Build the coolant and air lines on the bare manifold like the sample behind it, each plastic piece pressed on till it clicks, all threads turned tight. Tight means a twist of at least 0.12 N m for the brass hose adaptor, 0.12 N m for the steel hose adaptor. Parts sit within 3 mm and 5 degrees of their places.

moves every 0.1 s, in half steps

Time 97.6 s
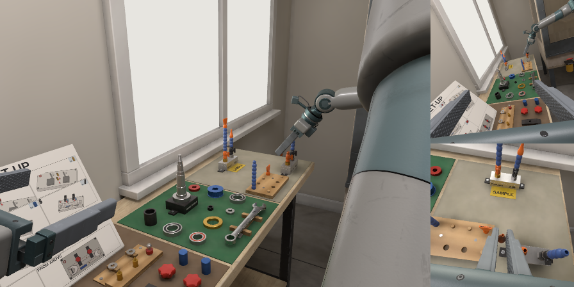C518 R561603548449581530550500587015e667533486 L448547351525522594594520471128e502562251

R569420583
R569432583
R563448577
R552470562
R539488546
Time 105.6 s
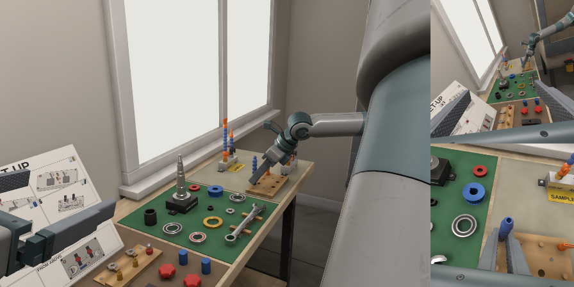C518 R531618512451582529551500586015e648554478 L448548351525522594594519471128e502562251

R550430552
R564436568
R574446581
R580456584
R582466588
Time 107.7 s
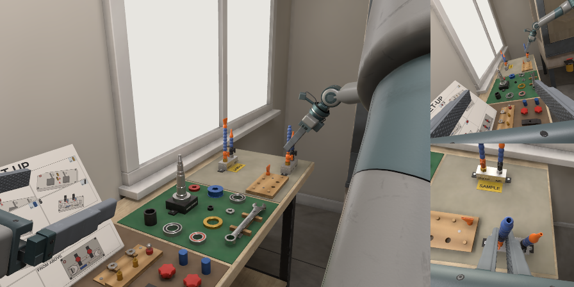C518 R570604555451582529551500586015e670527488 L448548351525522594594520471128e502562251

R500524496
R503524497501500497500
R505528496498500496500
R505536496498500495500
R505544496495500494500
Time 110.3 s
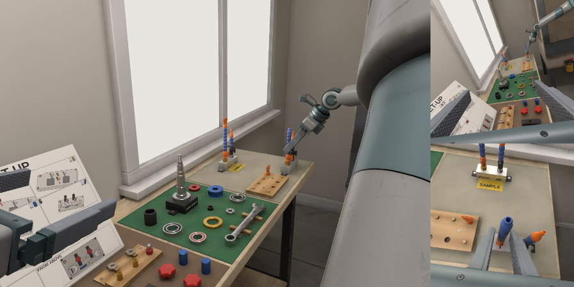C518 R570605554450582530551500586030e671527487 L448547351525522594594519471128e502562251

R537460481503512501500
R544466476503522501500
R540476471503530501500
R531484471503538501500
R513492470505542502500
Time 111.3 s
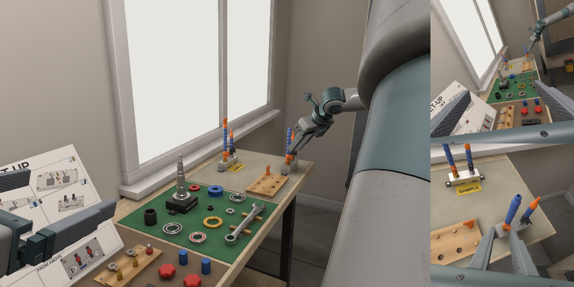C518 R573601542473578556588497547030e674535481 L448547351525522594594520471128e502562251

R453514475505546502500
R452516478505546502500
R453518479505546502500e394580480
R452520482505546502500e388572481
R451522485505546502500
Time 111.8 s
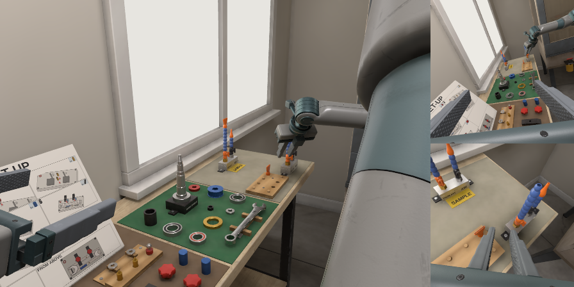C518 R562605537493576565599498514030e653554476 L448548351525522594594519471128e502562251

R451522485505544502500
R451524485505544502500
R451524485505544502500
R455522488505542502500
R460518490504536500500
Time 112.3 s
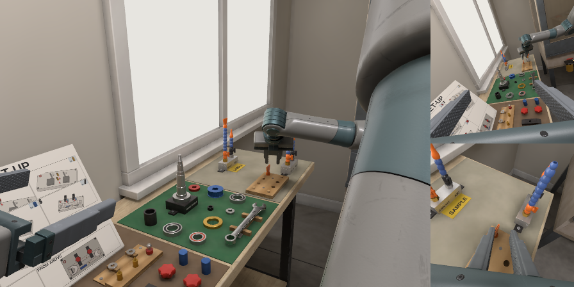C518 R551610534514574566598499481030e627565470 L448548351525522594594519471128e502562250

R470514492504528500500
R477510493503520501500
hold
hold
hold
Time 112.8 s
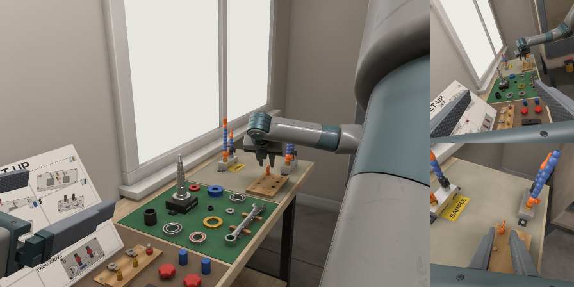C518 R547612533521573565595500469030e615567467 L448548351525522594594519471128e502562250

R502500499500500500500
hold
hold
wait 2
R504498500
R505500502
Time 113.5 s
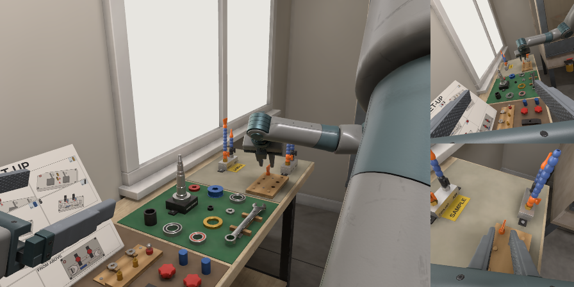C518 R547612533521573565595500469030e615567467 L448548351525522594594519471128e502562250

hold
hold
hold
R507512510
R510526522
R515542533
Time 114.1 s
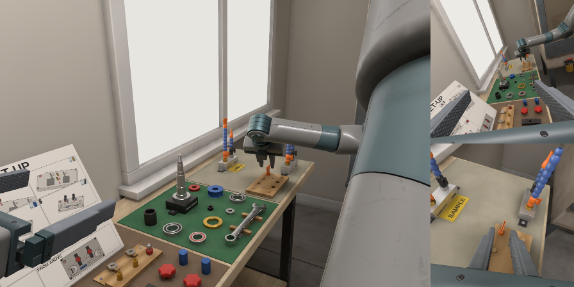C518 R548614535521573565595500469030e615567467 L448548351525522594594519471128e502562250

R516550539e498496505
R516546535e498494505
R512536527
R507520515
R505508506
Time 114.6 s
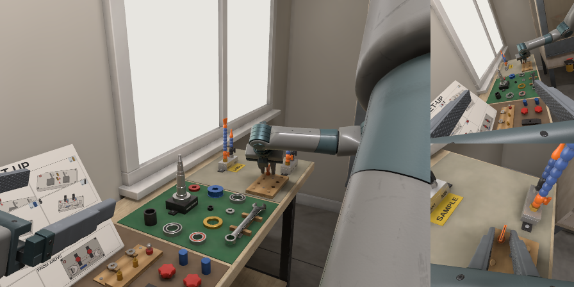C518 R550623542522573565595499469030e615567467 L448548351525522594594519471128e503562251

hold
hold
R502498499501500502470
hold
hold
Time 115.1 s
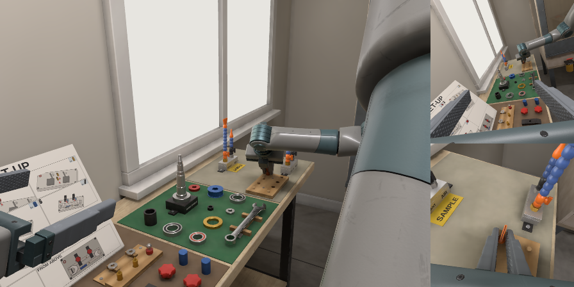C518 R550624542521573566595500469015e615567467 L448548351525522594594519471128e503562251

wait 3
R504480500
R505460502
R511432506
R518414510
R526396514e523472536
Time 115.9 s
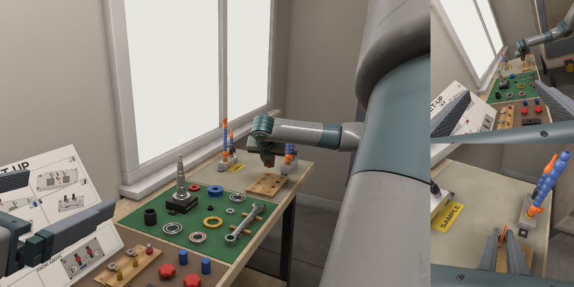C518 R551614543521573566595501470015e618565470 L448548351525522594594519471128e503562251

R531388519e523466540
R536384521e524462542
R539386522e523460540
R547390525
R552396531
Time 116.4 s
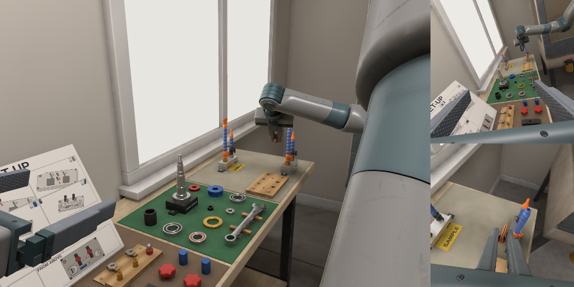C518 R558589547520573566595501470015e625557478 L448548351525522594594519471128e502562251

R560418536
R563442537
R556470532
R545488526
R527498516
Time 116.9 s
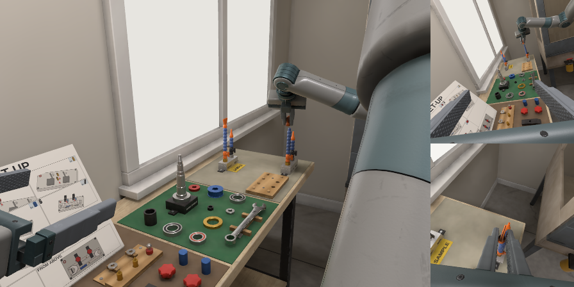C518 R570578555521573565595500470015e633552483 L448548351525522594594520471128e503562251

hold
hold
hold
hold
hold
R503508497
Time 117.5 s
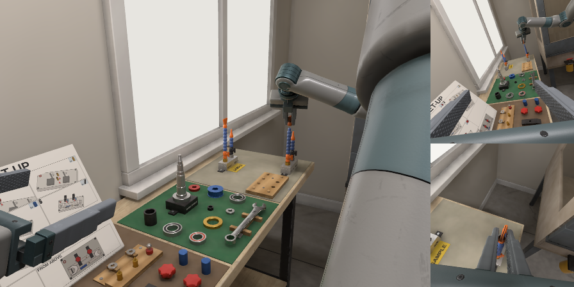C518 R572578556521573566595500469015e634551483 L448548351525522594594519471128e502562251

R503518497502500499500
R503526497
R504526498e501504497
R504524500
R504528500497500499500
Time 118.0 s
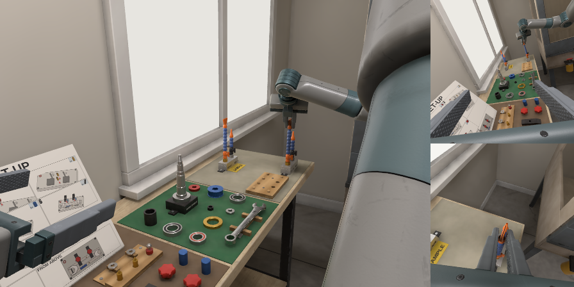C518 R572581556521571567595501469015e635552482 L448548351525522594594520471128e502562251

R504536500497500497500
R504542500
R504542500
hold
hold
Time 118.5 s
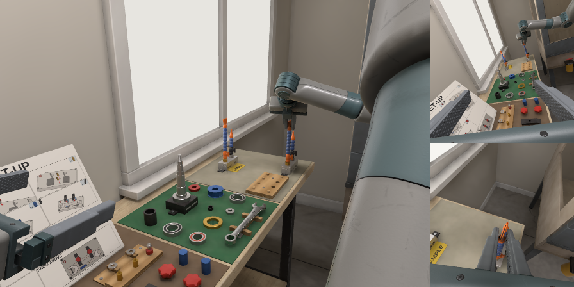C518 R572582556522570568595500469015e635553481 L448548350525522594594520471128e502562251

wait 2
R505524498
R505514496496500500500
R503506497
R503500497498500501500
R503498497
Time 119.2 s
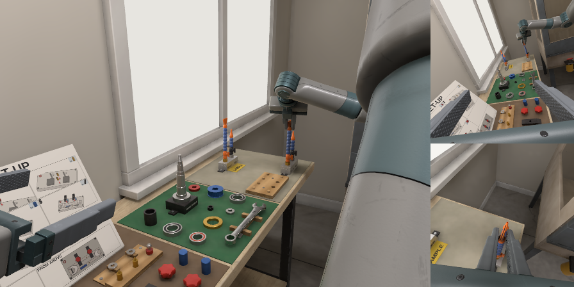C518 R572582556522570568595500469015e635553482 L448548351525522594594519471128e502562251

R503498497498500501515
hold
hold
R504498498
hold
hold
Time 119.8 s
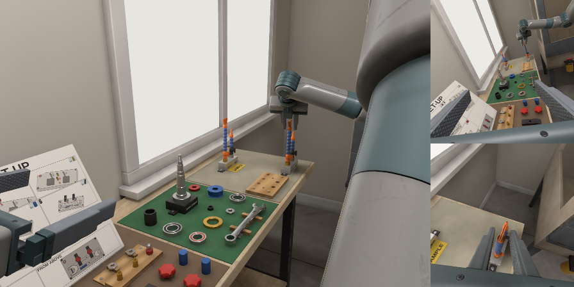C518 R572582555522571567595500469030e635553481 L448547351525522594594519471128e502562250

R499486487
R494472472
R485454452
R481446438500500500540
R482454442500500500540
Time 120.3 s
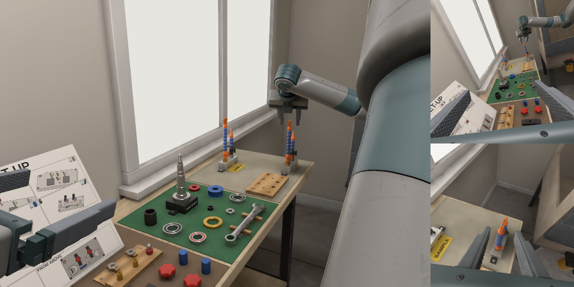C518 R569575547521571567595500469063e633553482 L448547351525522594594519471128e502562250

R486466456500500500532e486490508
R490478467e498470525
R485478472501500502500e510432550
R489482470e520392572
R498482470e519384571
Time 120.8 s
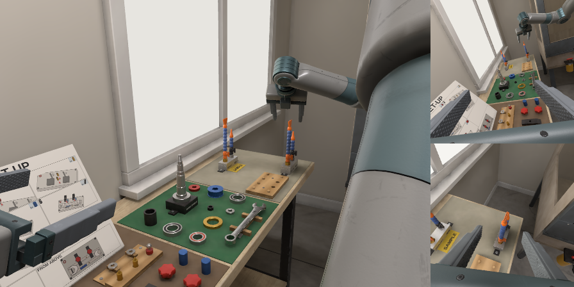C518 R565569540521570568595501470080e634543489 L448547351525522594594519471128e502562251

R501486469497502499500e510400557
R495482460e495400551
R488476450e481390550
R488474449e474392545
R489478452e476412533
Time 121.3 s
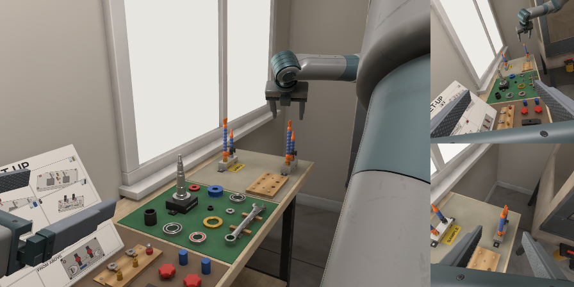C518 R563565530522570568595500469080e633520500 L448548351525522594594519471128e502562251

R495484465e479440521
R498490481e487468510
Re493488503
hold
hold
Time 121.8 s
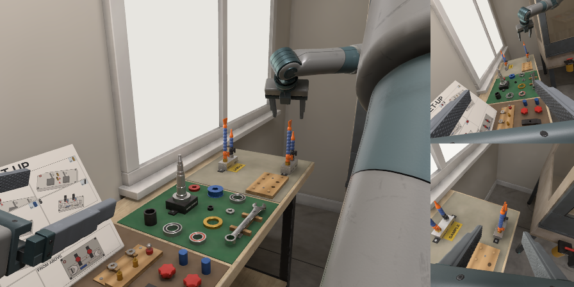C518 R563564527522571567595500469080e630512503 L448547351525522594594520471128e502562251

hold
hold
hold
R501498497
hold
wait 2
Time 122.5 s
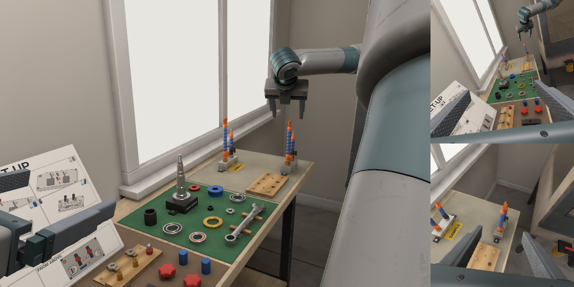C518 R562564527522571567595500469080e630512503 L448548351525522594594519471128e503562251

hold
hold
hold
hold
hold
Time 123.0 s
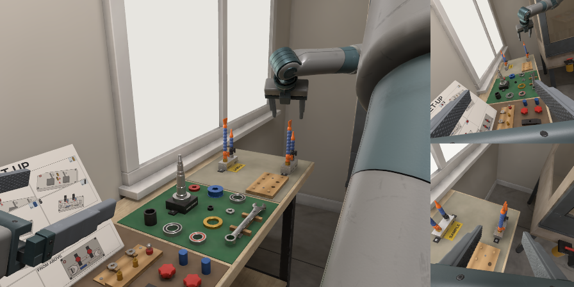C518 R562564527522571567595500469080e630512503 L448548351525522594594519471128e503562251

done
